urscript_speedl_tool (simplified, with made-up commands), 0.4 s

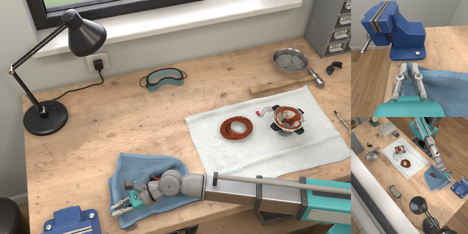R -194 1108 544, -88 40 -27, -29 0 96, 7. Camera 1990, -1 77 64, 100 1 0

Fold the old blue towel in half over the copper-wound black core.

speedl(in_tool([-0.073, -0.020, 0.034, -0.01, -0.49, 0.00]), a=5)
rq_move(236)
